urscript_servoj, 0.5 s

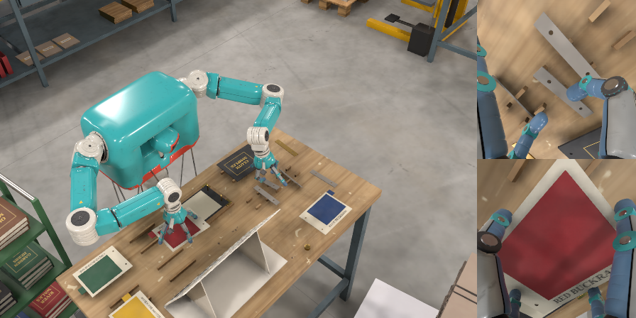R joints 74 57 -66 120 87 -89 -98, 393 -191 77, 2 2 -100, -99 10 -1, 124, tips 0 -69 123, 82 0 119, 0 69 124, -78 0 121. L joints 66 51 -55 108 -109 99 -29, 477 221 77, 18 7 -98, -7 -99 -9, 33, tips 0 23 111, 95 0 110, 0 -23 111, -95 0 110. Torso joints 430. Base. Camera 1313 -795 1494, -50 50 -71, 74 67 -4
servoj([1.2881, 1.0028, -1.1539, 2.0860, 1.5250, -1.5522, -1.7024]) # right
rq_move(5) # right
set_thumb([0.000, -0.069, 0.123]) # right
set_index([0.082, 0.000, 0.119]) # right
set_middle([0.000, 0.069, 0.124]) # right
set_ring([-0.078, 0.000, 0.121]) # right
servoj([1.1481, 0.8945, -0.9533, 1.8862, -1.9106, 1.7202, -0.5143]) # left
rq_move(187) # left
set_thumb([0.000, 0.023, 0.111]) # left
set_index([0.095, 0.000, 0.110]) # left
set_middle([0.000, -0.023, 0.111]) # left
set_ring([-0.095, 0.000, 0.110]) # left
set_torso([0.430])
set_base([0.000, 0.000, 0.0000])

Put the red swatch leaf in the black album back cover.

servoj([1.4229, 0.6296, -1.1909, 2.0573, 1.5119, -1.5823, -1.3890]) # right
rq_move(35) # right
set_thumb([0.000, -0.039, 0.126]) # right
set_index([0.078, 0.000, 0.121]) # right
set_middle([0.000, 0.026, 0.125]) # right
set_ring([-0.075, 0.000, 0.122]) # right
servoj([1.1495, 0.8947, -0.9524, 1.8863, -1.9093, 1.7213, -0.5143]) # left
set_thumb([0.000, 0.024, 0.111]) # left
set_index([0.096, 0.000, 0.109]) # left
set_ring([-0.096, 0.000, 0.109]) # left
set_torso([0.429])
set_base([0.000, 0.000, -0.0001])
